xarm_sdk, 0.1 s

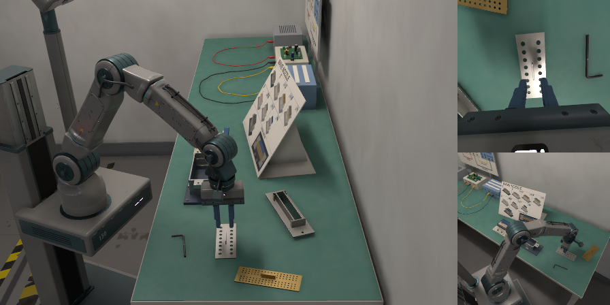R 590 -36 57, 0 0 -100, -90 -43 0, 24. Base. Camera 1124 -1031 909, -40 78 -49, 90 43 -5
arm.set_servo_cartesian([590.0, -36.5, 56.6, -179.8, 0.0, -64.7])
arm.set_gripper_position(187)
base.move(0.0, 0.0, 0.0)

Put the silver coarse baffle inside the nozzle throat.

arm.set_servo_cartesian([592.4, -39.6, 35.5, -179.8, 0.0, -64.6])
arm.set_gripper_position(182)
base.move(-0.1, 0.0, 0.0)
